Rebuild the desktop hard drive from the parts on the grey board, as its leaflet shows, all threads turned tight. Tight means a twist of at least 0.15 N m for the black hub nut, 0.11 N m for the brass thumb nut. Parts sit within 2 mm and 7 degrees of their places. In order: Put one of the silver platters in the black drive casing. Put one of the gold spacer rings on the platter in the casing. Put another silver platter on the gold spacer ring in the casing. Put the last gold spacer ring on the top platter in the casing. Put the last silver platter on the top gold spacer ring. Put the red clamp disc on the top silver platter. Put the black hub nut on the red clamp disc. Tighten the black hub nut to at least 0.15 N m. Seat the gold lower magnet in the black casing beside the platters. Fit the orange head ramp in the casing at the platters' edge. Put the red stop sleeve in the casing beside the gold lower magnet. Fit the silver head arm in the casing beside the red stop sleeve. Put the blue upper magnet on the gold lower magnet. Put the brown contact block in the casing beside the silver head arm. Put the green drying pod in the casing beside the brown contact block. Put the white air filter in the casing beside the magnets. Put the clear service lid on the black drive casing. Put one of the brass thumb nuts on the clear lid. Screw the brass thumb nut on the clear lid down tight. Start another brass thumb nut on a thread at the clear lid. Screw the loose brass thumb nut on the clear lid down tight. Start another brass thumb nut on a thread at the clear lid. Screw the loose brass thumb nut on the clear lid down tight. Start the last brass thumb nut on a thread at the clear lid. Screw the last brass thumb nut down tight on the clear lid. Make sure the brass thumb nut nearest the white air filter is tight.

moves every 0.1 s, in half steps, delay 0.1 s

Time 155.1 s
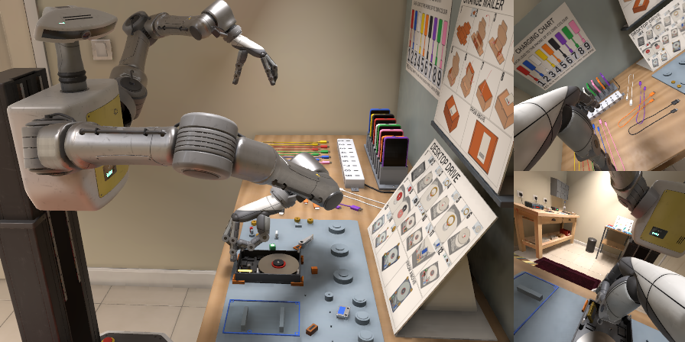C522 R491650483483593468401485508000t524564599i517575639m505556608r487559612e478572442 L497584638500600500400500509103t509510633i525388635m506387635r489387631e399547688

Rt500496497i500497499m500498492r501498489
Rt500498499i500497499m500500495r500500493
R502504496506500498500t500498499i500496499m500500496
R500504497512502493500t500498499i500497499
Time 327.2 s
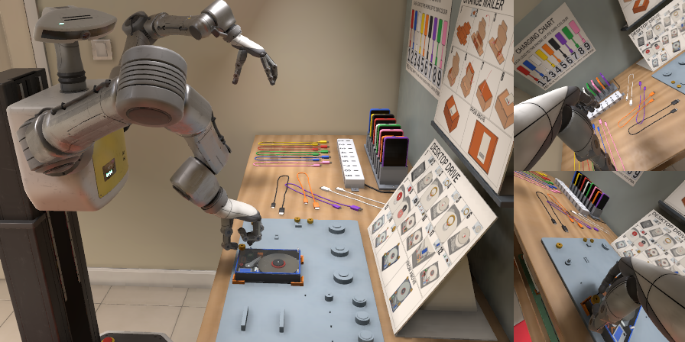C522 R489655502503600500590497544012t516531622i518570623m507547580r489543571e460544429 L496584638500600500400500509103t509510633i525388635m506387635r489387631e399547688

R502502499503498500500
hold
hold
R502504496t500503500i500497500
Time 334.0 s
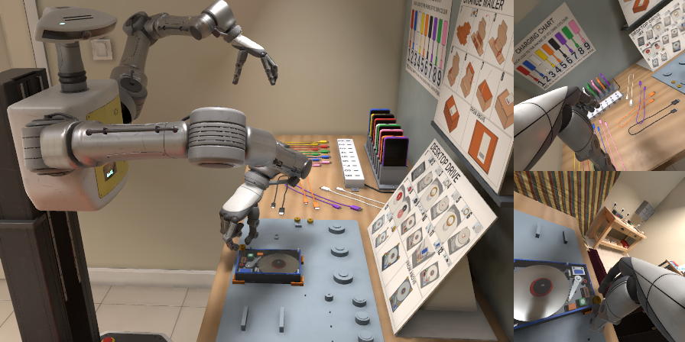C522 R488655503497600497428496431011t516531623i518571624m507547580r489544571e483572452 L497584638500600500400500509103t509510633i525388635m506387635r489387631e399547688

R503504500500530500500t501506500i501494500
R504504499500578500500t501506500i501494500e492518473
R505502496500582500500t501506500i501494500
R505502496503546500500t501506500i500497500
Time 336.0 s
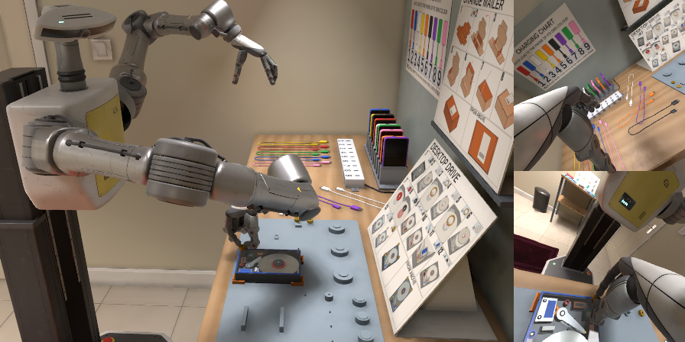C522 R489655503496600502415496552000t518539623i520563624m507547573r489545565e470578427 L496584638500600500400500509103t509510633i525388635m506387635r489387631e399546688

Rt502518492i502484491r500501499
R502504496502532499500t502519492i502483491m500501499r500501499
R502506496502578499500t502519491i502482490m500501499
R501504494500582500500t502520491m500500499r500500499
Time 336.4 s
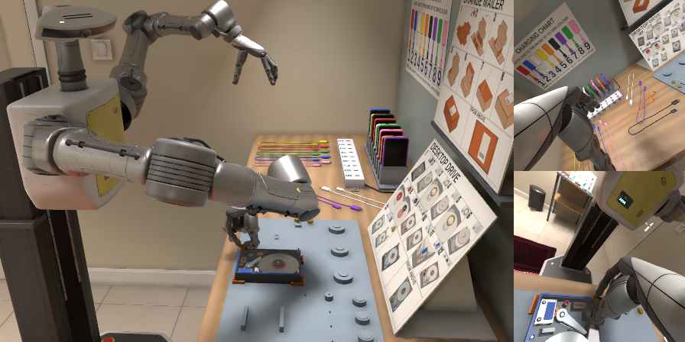C522 R489655503497600502419496559000t518539623i521563624m507547572r489545564e468578425 L497584639500600500400500509103t509510633i525388635m506387635r489387631e399546688

R501504494501546502500t503521490i501481489m500500499r500500499
Rt503522490m500500499
Rt503523489i503480488m500500499r500500499
Rt503522490m500500499
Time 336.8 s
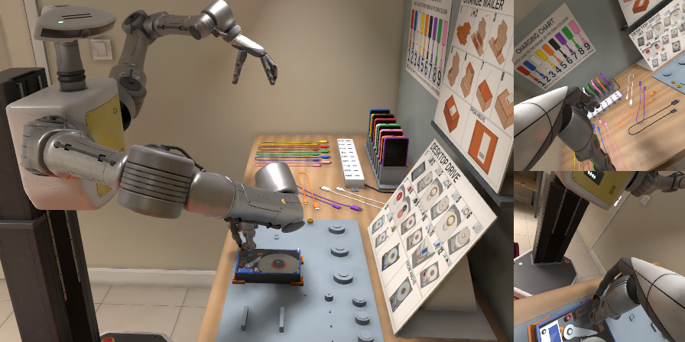C522 R489655503497600503446496584000t518539623i520563624m507548571r489546563e462577417 L496584638500600500400500509103t509510633i525388635m506387635r489387631e399546688

Rt501511496i500490495
Rt500499500i501500500m500500501r500500501
R502502499500470500500i501501500m500500501
R502500499500422500500t500499500i501501500e555498564
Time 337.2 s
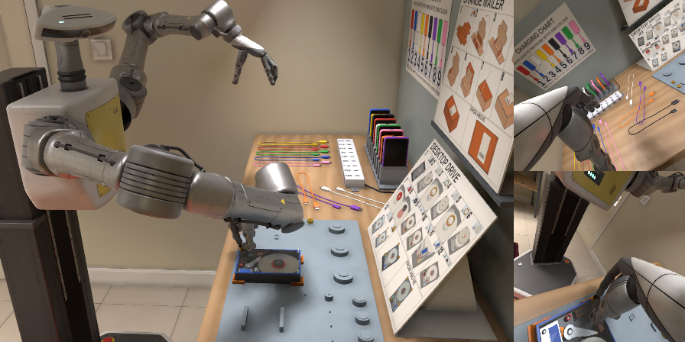C522 R489655503497600503446496584000t518539623i520563624m507548570r489546562e462577417 L497584638500600500400500509103t509510633i525388635m506387635r489387631e399546688

R503500500500388500500t500498500i500502500
R502502503500378500500t500498500i500502500
R501502502498374501500t499495500i499505500m500500502r500499502e568484611
R499500498497374500500t499493499i498507499m500499505r500498505
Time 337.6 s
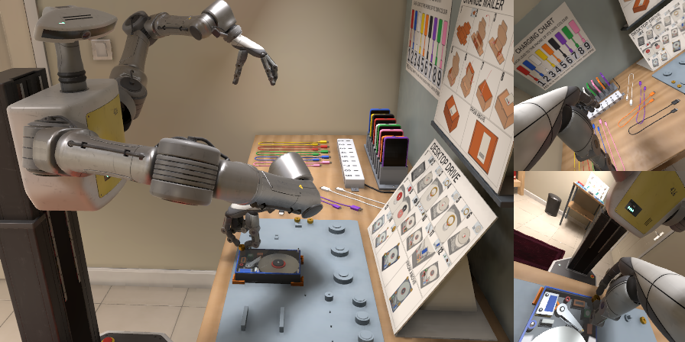C522 R489655503496600502405496532003t517537623i521565624m507548571r489546563e473578431 L497584639500600500400500509103t509510633i525388635m506387635r489387631e399546688

R499502498497374500500i498505499m500500506r500499505
R499504498497376500500m500500506r500499505
R502504499497406500500t500499500i499500500m500500504
R503502498497452500500m500500503r500500502
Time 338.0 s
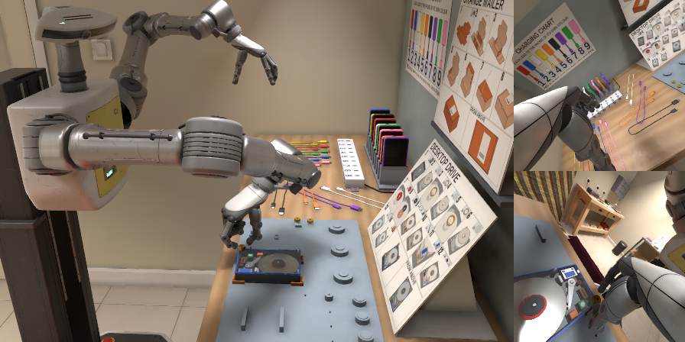C522 R488655503497600499415497447012t516531622i519571624m507547577r489544569e482574448 L496584638500600500400500509103t509510633i525388635m506387635r489387631e399546688

Rt500501500r500500501
Rm500500501r500500501
hold
Rt500504500i500496500
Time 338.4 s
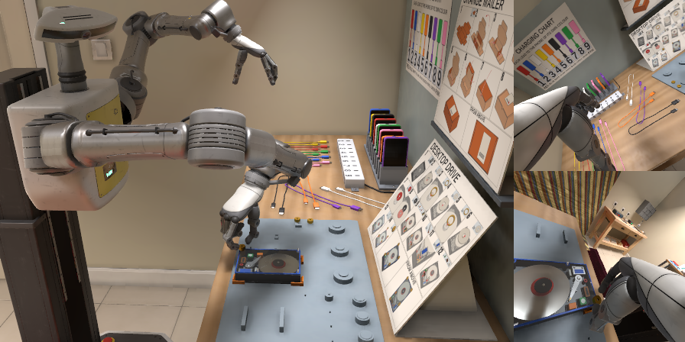C522 R489655503497600497428496431012t516531622i518571624m507547580r489544571e483573451 L497584638500600500400500509103t509510633i525388635m506387635r489387631e399547688

R500504500t501505500i500495500
Rt501505500i501495500
Rt501505500i501495500
Rt501505500i501495500
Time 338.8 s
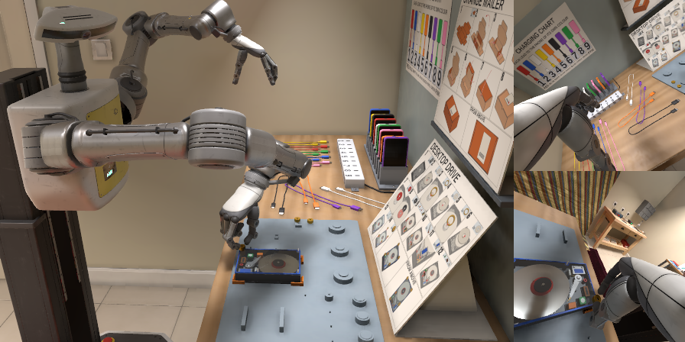C522 R488655503497600497428496431005t517535622i518567624m507547580r489544571e483573452 L497584639500600500400500509103t509510633i525388635m506387635r489387631e399546688

Rt501505500i500495500
Rt501505500i500499500
Rt501506498i501494497
R502504499500530500500m500500498r500500498e500502500
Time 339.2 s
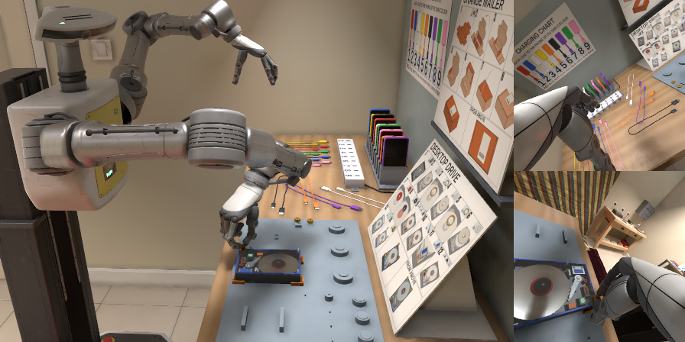C522 R488655503497600497428496431000t518539623i519564625m507547580r489544571e483573452 L497584638500600500400500509103t509510633i525388635m506387635r489387631e399546688

R503504498500578500500t501507497i501493497m500500497
R503504498501582502500t501508497i501492497m500500497r500500497
R505504496501546502500m500500497
Rt501509496i501491496r500501498
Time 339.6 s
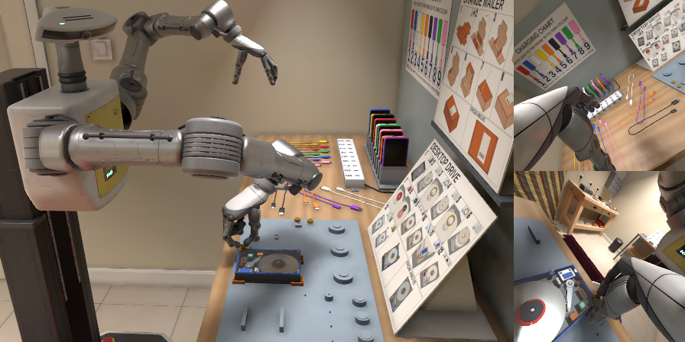C522 R488655503496600498406496466000t518539623i519563624m507547577r489544569e481575446 L497584638500600500400500509103t509510633i525388635m506387635r489387631e399547688

Rt501510496i501490495m500500498r500501498
Rt501511496i502489495
R502504496500532500500t501512496i502488495m500500499
R503504498500578500500t501512495i502488494m500500499r500500499
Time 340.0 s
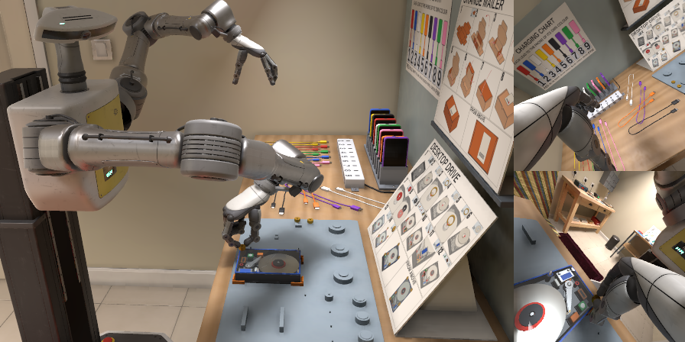C522 R488655503496600498405496469000t518539623i519563624m507547575r489545566e481576445 L497584639500600500400500509103t509510633i525388635m506387635r489387631e399547688

R505504496500582500500t501514495i502487494m500500499
R504504495501546502500t502514494i503487493m500500499r500500499
Rt502515494i503486493m500500499r500500499
Rt502516493m500500499
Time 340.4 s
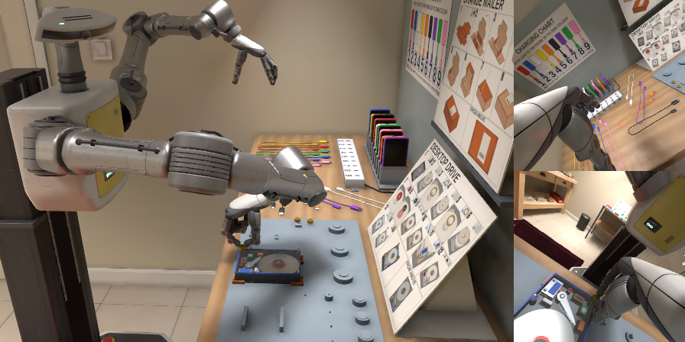C522 R489655504495600500401495511000t518539623i519563624m507547574r489545565e477578437 L496584638500600500400500509103t509510633i525388635m506387635r489387631e399547688

Rt502516493i502485492m500500498r500501499
R501506494502530499500t502517492i502484491r500501499e490492483
R502506493500578497500t502518492i503483491
R502504493500582500500t502519492r500500499
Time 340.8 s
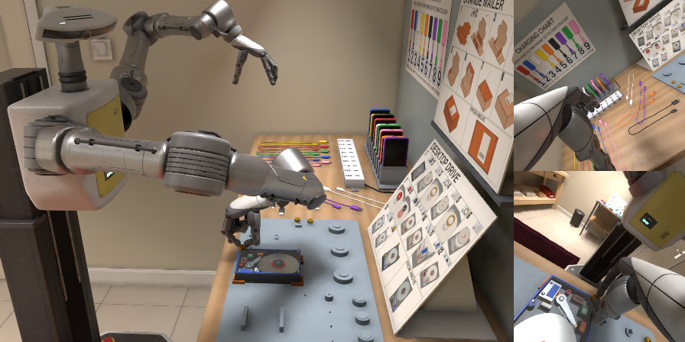C522 R489655504496600501402496518000t518539623i519563624m507547572r489545564e475578435 L497584639500600500400500509103t509510633i525388635m506387635r489387631e399547688

R502504493501546502500t502519491i503482490m500501499r500500499
R501506492501514502500t502520491
Rt502521490i499481488r500500499
Rt502521490i501480488m500500499
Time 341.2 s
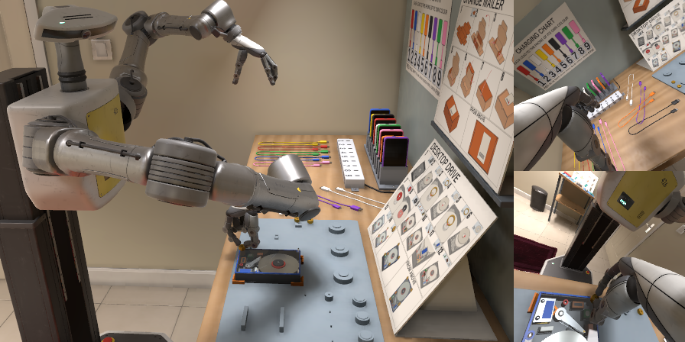C522 R489655503496600502415496553000t518540623i521563624m507548571r489545563e470578427 L497584638500600500400500509103t509510633i525388635m506387635r489387631e399546688

R501506494500516500500t502522489i502479487r500500499
R501506494500538500500t503523489i503478487m500500499r500501499
R501504494500540500500t503524488i503478486m500500499
R501504494501524502500t503525488m500500499r500501499
